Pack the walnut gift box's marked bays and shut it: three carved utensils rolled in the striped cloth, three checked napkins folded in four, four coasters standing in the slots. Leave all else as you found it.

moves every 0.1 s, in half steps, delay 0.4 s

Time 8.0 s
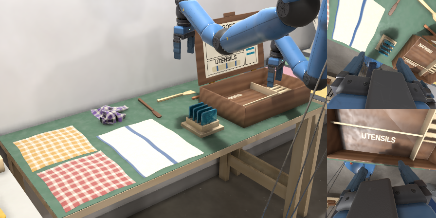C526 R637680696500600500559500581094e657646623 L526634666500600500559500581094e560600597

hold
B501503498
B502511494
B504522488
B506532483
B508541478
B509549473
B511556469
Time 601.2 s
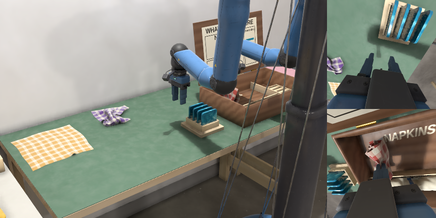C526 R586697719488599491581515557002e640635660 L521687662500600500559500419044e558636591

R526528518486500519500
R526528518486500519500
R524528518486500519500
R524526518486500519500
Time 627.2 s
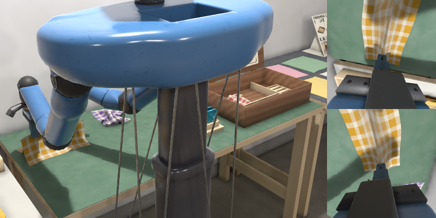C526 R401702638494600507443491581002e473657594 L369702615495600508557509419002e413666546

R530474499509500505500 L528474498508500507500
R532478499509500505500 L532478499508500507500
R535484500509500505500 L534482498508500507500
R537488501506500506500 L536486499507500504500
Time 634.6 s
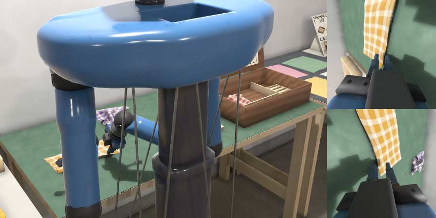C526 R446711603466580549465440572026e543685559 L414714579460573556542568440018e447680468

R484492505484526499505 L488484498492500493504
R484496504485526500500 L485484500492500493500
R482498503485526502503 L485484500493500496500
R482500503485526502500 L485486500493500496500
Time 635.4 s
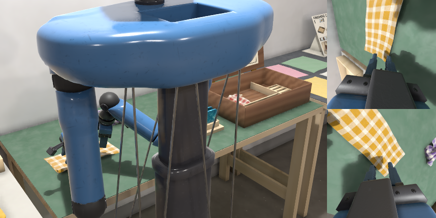C526 R440706605479592533496465594038e522685563 L409707578467582547547557433027e449683477

R480498502487526502503 L481494500493498496504
R480498502487526500500 L479496500491498495500
R482500503485526500500 L477496499491500495500
R480500502485526502500 L477496499492500493500
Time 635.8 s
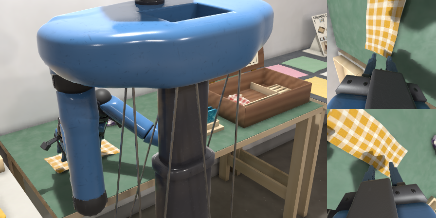C526 R436706606485595527516475596043e514684566 L405705579471586542550551430031e448684484

R480498502487526502505 L477496499492500493504
R480500502487528500500 L477496499493500496500
R481504500488528498503 L477496499493500496500
R480510498488528498500 L477496499491500495500
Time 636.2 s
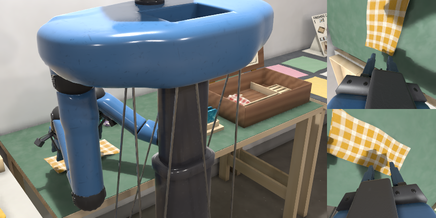C526 R432706607489598519535486592046e507682570 L400704578474590536552544427035e446685491

R480514496490528497503 L475496499491500495503
R480514498490526497500 L477496499494500494500
R480514496490526497500 L477494499494500494500
R482514497490524497500 L480494498493500496500
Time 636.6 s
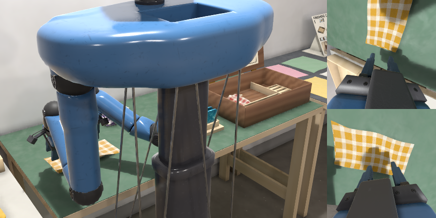C526 R427707607493599512554494584054e501680573 L395703579478593531554538424039e443686498

R484512497493522496503 L484496499493500496500
R488506498494516498500 L487498500
R494504498496508499500 L492498500498500499503
R498502499
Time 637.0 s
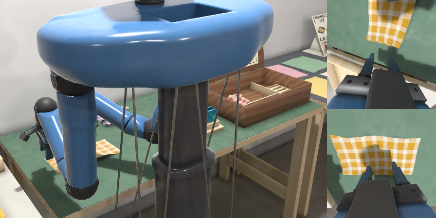C526 R423710606497600505570498571057e495677575 L390703578482595525555531422042e439685504

hold
hold
hold
hold
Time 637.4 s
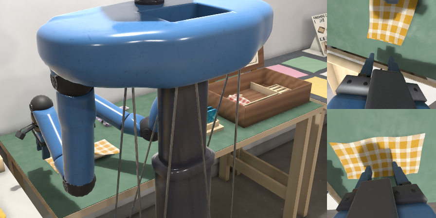C526 R420712606499600501577500564060e492676576 L387702578484596523555528422042e436685508

hold
R500502500500502500500
R498506499500504500500
R496514501498506499500
R493520502498506499503
R493526502498506499500
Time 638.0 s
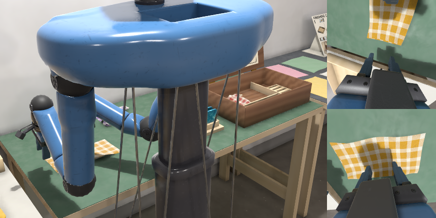C526 R420712606499600501577500564060e492676576 L387702578484596523555528422045e436685508

R493528502498508499500
R496526501
R498524499
R500518500
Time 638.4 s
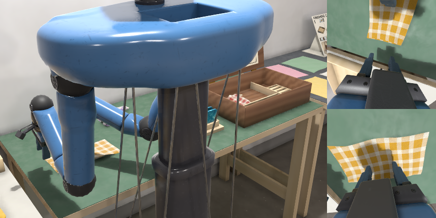C526 R419716606500600500580500560060e492675577 L387702578484596523555528422045e436685508

R500510500
hold
R502502501500500500497
R500502500500500500496
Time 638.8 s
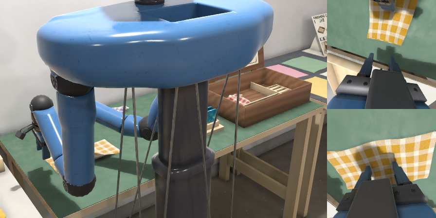C526 R418721607500600500582500558063e491675577 L387702578484596523555528422045e436685508

R500502500500500500509
hold
hold
hold
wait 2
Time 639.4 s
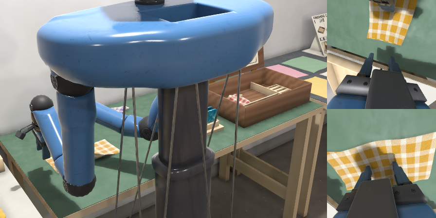C526 R418722607500600500582500558063e491675577 L387702578484596523555528422045e436685508

R502502501500500500495
R504502501
R504502501500500500494
R504502501
hold
R504502501500500500494
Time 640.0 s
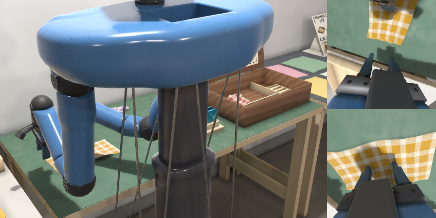C526 R418722607500600500582500558062e492675577 L387702578484596523555528422045e436685508

hold
R504502501500500500494
hold
R504502501498500499494
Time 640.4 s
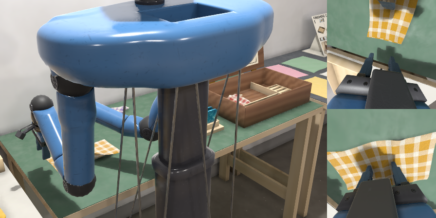C526 R419722607500600500582500558050e492675577 L387702578484596523555528422045e436685508

hold
R503502503500500500494
hold
R503502503500500500494
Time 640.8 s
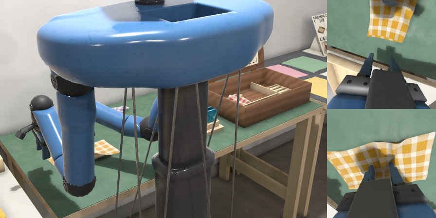C526 R419722607500600500582500558038e492676577 L387702578484596523555528422045e436685508

hold
R504502501500500500494
hold
R504502501500500500494
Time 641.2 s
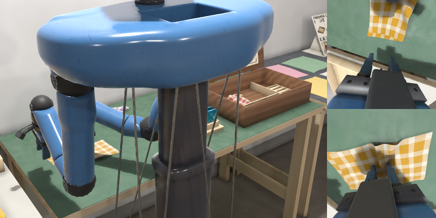C526 R420722608500600500582500558026e492676577 L387702578484596523555528422045e436685508

R503502503
R503502503500500500495
R503502503
R504504501501500498497
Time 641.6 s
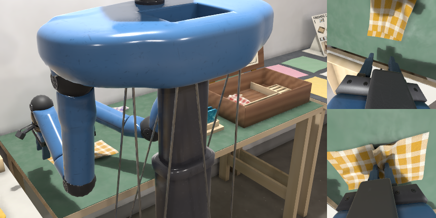C526 R420722608500600500581500558014e493676577 L387702578484596523555528422045e436685508

R504504501
R502502501500500500497
hold
hold
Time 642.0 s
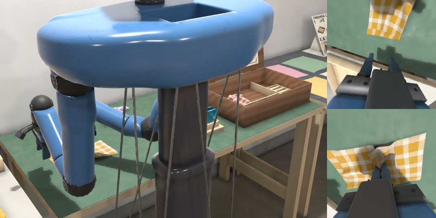C526 R421722608500600500581500558003e493676577 L387702578484596523555528422045e436685508

R502504501500500500504
hold
hold
hold
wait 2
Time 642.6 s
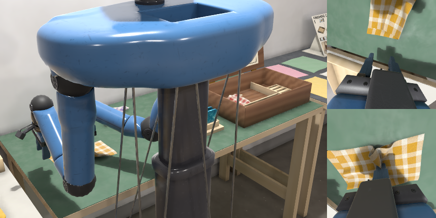C526 R421722608499600500582500558002e493676577 L387702578484596523555528422045e436685508

hold
R502500501 L500498500
R502492501e500490500 L500490500e499490502
R500480500e500478500 L499478502e499478502
R500468500e498466499 L500468500e499466502
R501458498e497460501 L501460498e499460502
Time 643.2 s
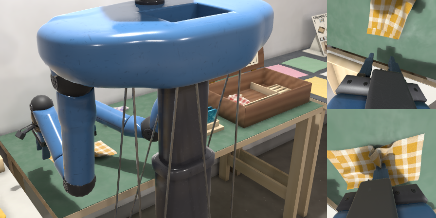C526 R421722608499600500582500558002e493676577 L387702578484596523555528422045e436685508

R500450500e497458501 L501450498e497458503
R500448500e497458501 L500448500e496458505
R500454500e497458501 L502454501e497458503
R500460500e500458500 L502460501e499458502
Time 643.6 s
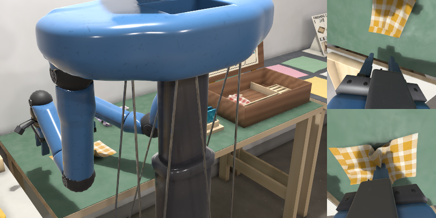C526 R421717609500600500582500558002e493672577 L387697578484596523555528421045e436681508

R500460500e500458500 L500460500e500458500
R500458500e500458500 L500458500e499458502
R500456500e500458500 L500458500e499458502
R500456500e500458500 L500458500e499458502
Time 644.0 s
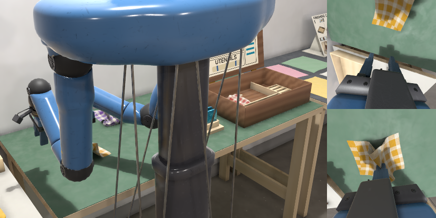C526 R421706608500600500582500558002e493663577 L387686578484596523555528422045e436671508

R500460500e500458500 L500460500e500458500
R502462501e500458500 L501460498e500458500
R503458499e500458500 L501458498e500458500
R501458498e500458500 L500458500e499458502
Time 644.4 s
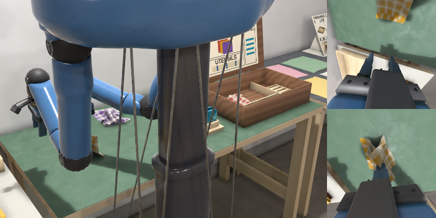C526 R421696609500600500581500558002e493653577 L387677578484596523555528422045e436662509

R500458500e497458501 L500458500e499458502
R500460500e497458501 L500460500e500460500
R500460500e500460500 L500460500e500460500
R500460500e500460500 L500460500e500460500
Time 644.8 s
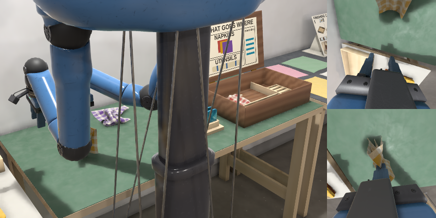C526 R421687608500600500582500558002e493644577 L387667578484596523555528422045e436653508

R500462500e500460500 L500464500e501460498
R500470500e500460500 L503472499e504460495
R501482498e500472500 L503480499e503472497
Le500488500
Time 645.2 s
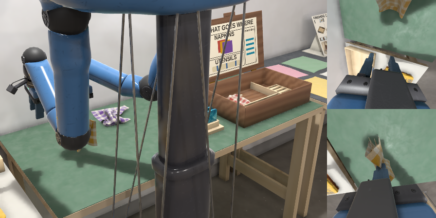C526 R421678609500600500582500558002e493635577 L387658578484596523555528422045e436644508

hold
hold
hold
hold
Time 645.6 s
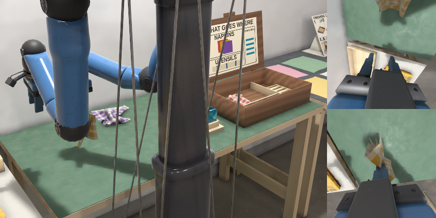C526 R421673608500600500581500558002e493627577 L387653578484596523555528422045e436636508

hold
hold
R505494504
R513488506
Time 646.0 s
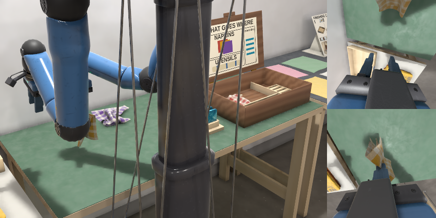C526 R421673608500600500581500558002e494627577 L387653578484596523555528421045e436636508

R524480511504500501500
R533472516505500504500
R542468519505500504500
R547466523505500504500
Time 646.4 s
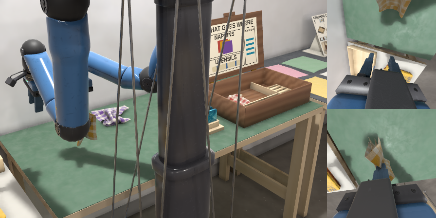C526 R422672609500600500582500558002e494627577 L387653578484596523555528422045e436636508

R551470526506502502500
R554478529506502502500
R555484532505500504500
R555488534505500504500
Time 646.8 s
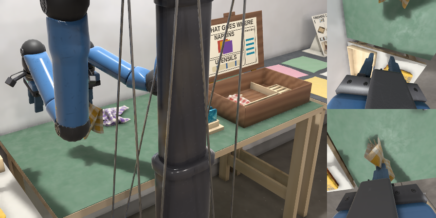C526 R429666612497600504581500558002e499630576 L387653578484596523555528422045e436636508

R556490534506500502500
R555490532506500502500
R550490528506500502500
R543492524504500501500
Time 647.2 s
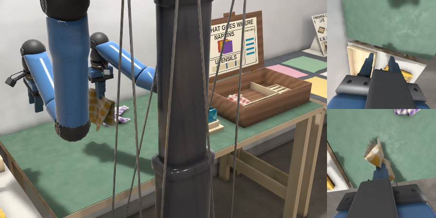C526 R441662619494600508582501558002e507632575 L387653578484596523555528422045e436636508

R530494518502500501500
R517496512502500501500
R507498504
hold
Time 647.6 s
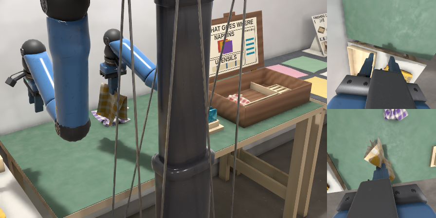C526 R453660626492599512582500558002e514634574 L388653578484596523555528422045e436636508

R500500500
hold
hold
B500498500
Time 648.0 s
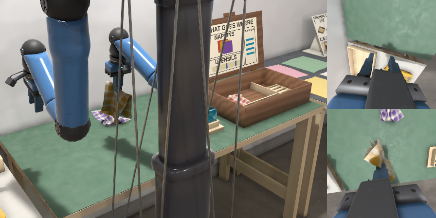C526 R456659628492599512582500558002e516635573 L387653578484596523555528422045e436636508

B500494500
B500489500
B500484500
B499480500
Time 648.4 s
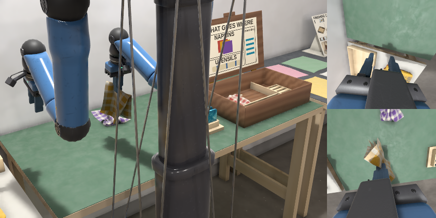C526 R456659628492599512582500558002e516635573 L387653578484596523555528422045e436636508

B499476500
B500471500
B500467500
B499464500
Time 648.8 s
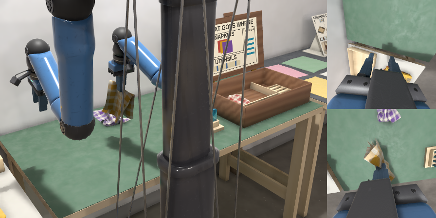C526 R460659631492599513582499558002e520635576 L392653581484596523555528422045e440636510

B499460499
B499456499
B499453500
B499450500
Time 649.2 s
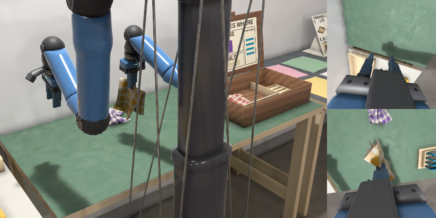C526 R472659638492599513582500558002e530635583 L403653589484596523555528422045e450636517

B499447500
B499445500
B499443500
B499442499
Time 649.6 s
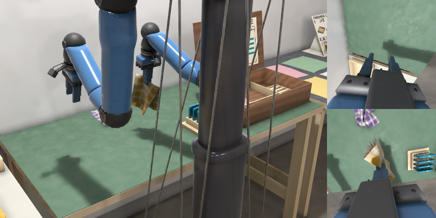C526 R488659650492599513582500558002e546635594 L419653600484596523555528421045e466636528

B499440499
B499438500
B499438500
B499438500
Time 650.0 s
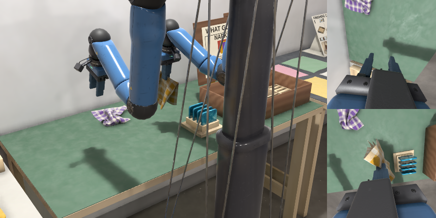C526 R509659664492599512582500558002e566635607 L440653615484596523555528421045e486636542

B499438500
B499438499
B499439499
B499440500
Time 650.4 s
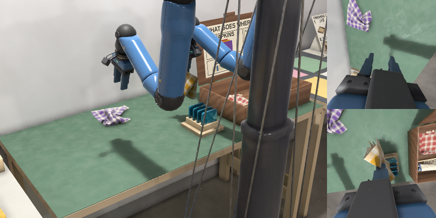C526 R531659680492599512582500557002e588635623 L462653630484596523555528421045e508636558

B499441500
B499443500
B499445500
B499447499
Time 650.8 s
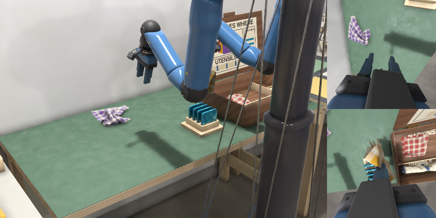C526 R554659695492599512582500557002e611635638 L485653646484596523555528421045e530636573

B499450499
B499454500
B499457500
B499460500
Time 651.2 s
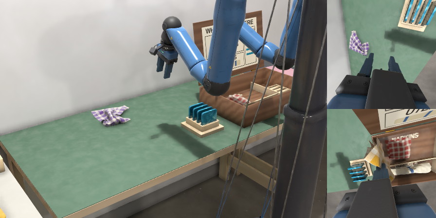C526 R575659710492599512582500557002e632635653 L506653661484596523555528421045e551636588

B500463500
B500467500
B499472500
B499476500
